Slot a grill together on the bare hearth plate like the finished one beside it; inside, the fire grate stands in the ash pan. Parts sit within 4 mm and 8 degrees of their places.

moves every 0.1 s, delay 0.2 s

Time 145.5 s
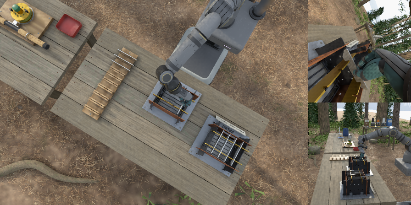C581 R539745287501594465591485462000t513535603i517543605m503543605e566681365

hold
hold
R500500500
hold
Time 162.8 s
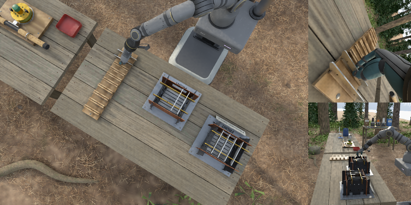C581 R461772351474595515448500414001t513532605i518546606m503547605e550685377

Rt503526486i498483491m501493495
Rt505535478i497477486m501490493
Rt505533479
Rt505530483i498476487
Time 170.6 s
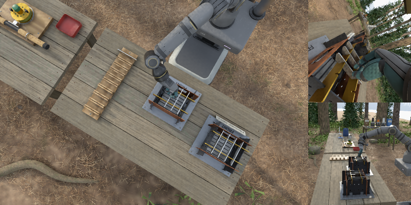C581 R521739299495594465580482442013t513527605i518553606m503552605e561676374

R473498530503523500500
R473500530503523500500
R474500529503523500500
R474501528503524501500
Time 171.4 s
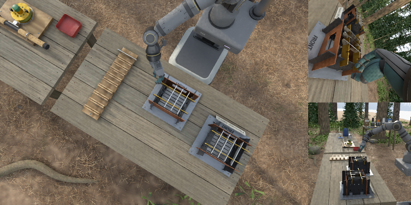C581 R505738317480595477543488411015t513525605i518553605m503553605e565667382

R474501528504524501500
R474501527503524501500
R474501527503523501500e505497500
R473502527503523501500
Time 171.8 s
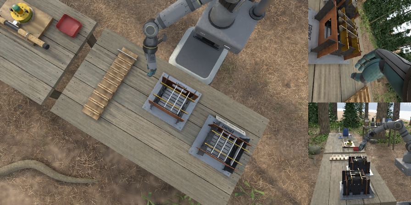C581 R495738328474596489513492401015t513525605i518553605m503553605e568664385

R473504527503523501500
R471508530503524501500
R469514532503524501500
R467524534503523501500
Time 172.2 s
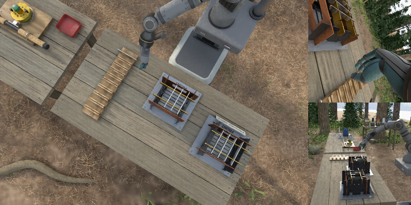C581 R487739337472596498490495401015t513525605i518553605m503553605e569664385

R465534535503521501500
R466542535503518500500
R468547534502516500500
R474547528502512501500
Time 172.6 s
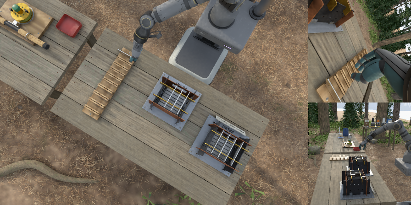C581 R476745348472596509464498407015t513525605i518553605m503553605e565666384

R481545521501509501500
R489540511
R495534505e485516498
R499526502500501500500
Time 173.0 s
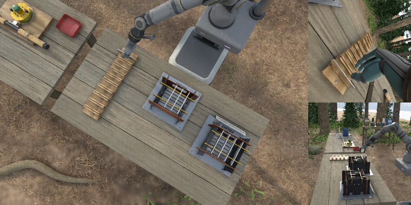C581 R467761358474595515450500413015t513525605i518553605m503553605e556674382

R500517500
R500509500
hold
R500501500
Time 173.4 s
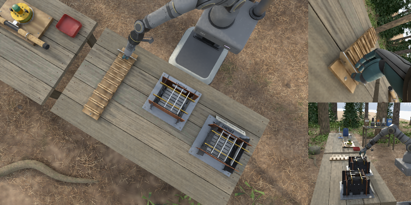C581 R466771359474595516448500414015t513525605i518553605m503553605e551679382

hold
hold
R500501499t500506500i500496500m500495500
R500503498
Ri500496500m500495500
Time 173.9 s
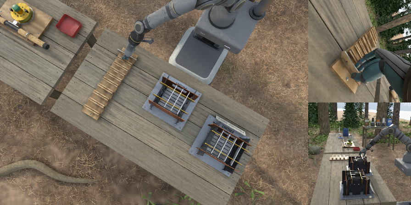C581 R466772359474595516448500414015t513525605i518553605m503553605e551679382

Rt500505500i500495500m500494500
R499500500t500505500m500495500
Rt500505500i500495500m500494500
Rt500501500i500495500m500499500
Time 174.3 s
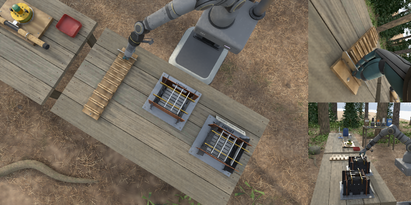C581 R466772359474595516448500414002t513532605i518548605m503546606e551679382

Rt500502499m500498499
Rt501516494i499492496m501495497
Rt503528486i499484491m501490494
Rt505535479i498478487m501487493
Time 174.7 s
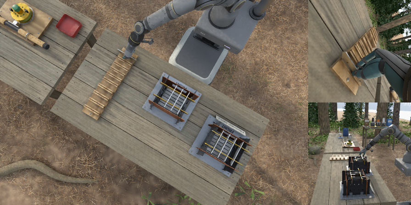C581 R466772359474595516448500414000t513532605i518545606m503545606e551679382

Rm501487492
Rt506533480i500477487m501486492
R500499500t505532481
R500492500501499500500
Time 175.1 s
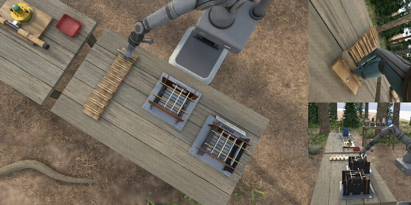C581 R466772359474595516448500414000t513536604i518546606m504545606e551679382

R500485500
R500481500
R501483500
hold
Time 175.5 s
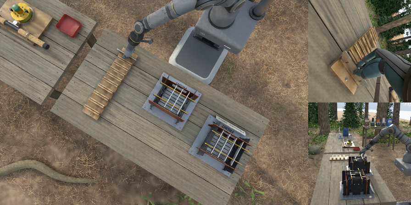C581 R466769359473595516449500414000t513535604i517544605m503544605e552678382

R500497499
hold
R500499499
R500499500
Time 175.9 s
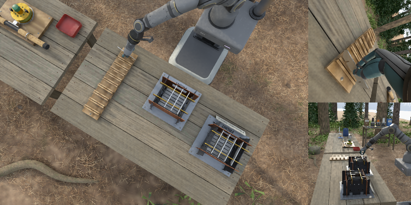C581 R466767359474595516449500414000t513535604i517544605m503544605e553677382

hold
R503496498499499500500
R508489494499495500500
R516478487498490500500
R525466481497484500500
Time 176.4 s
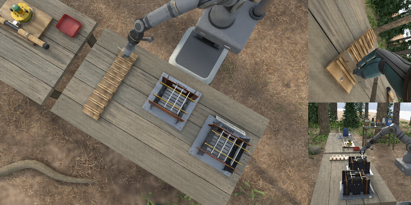C581 R466766359474595516450500414000t513535604i517544605m503544605e553677382

R531458476496479500500
R534453474495477500500
R534454473495476500500
R534457472496476500500
